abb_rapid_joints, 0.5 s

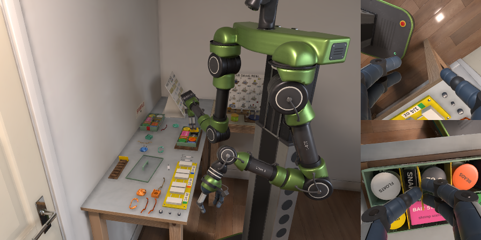R joints 82 -3 115 -26 -89 -149, 79 -590 79, -6 17 -98, 51 85 11, 0, tips 0 -7 145, 12 7 147, -12 7 146. L joints -33 -30 139 -29 -81 -135, 302 139 98, 0 0 -100, 97 25 0, 52, tips 0 35 145, 12 -34 147, -12 -34 147. Torso joints 697. Base. Camera 701 914 893, -30 -86 -42, -94 33 -1
T_ROB_R: MoveAbsJ [81.9,-3.1,115.2,-25.8,-88.6,-148.9], vmax, fine, tool0;
T_ROB_R: g_MoveTo 0.0;
T_ROB_R: Set_thumb [0.0,-6.7,144.8];
T_ROB_R: Set_index [11.5,7.1,146.6];
T_ROB_R: Set_middle [-11.5,7.3,146.5];
T_ROB_L: MoveAbsJ [-32.7,-29.8,138.9,-28.6,-80.6,-135.3], vmax, fine, tool0;
T_ROB_L: g_MoveTo 52.4;
T_ROB_L: Set_thumb [0.0,35.4,145.4];
T_ROB_L: Set_index [11.5,-34.2,146.6];
T_ROB_L: Set_middle [-11.5,-34.2,146.6];
Set_torso [696.7];
Set_base [0.0,0.0,0.0];

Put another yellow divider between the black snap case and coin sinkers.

T_ROB_R: MoveAbsJ [81.7,-3.1,113.9,-25.9,-87.4,-148.0], vmax, fine, tool0;
T_ROB_R: Set_thumb [0.0,5.2,138.9];
T_ROB_R: Set_index [11.5,-2.9,142.5];
T_ROB_R: Set_middle [-11.5,-2.6,142.5];
T_ROB_L: g_MoveTo 52.6;
T_ROB_L: Set_thumb [0.0,35.6,145.4];
T_ROB_L: Set_index [11.5,-33.8,146.5];
T_ROB_L: Set_middle [-11.5,-33.8,146.6];
Set_base [0.1,-0.2,0.0];
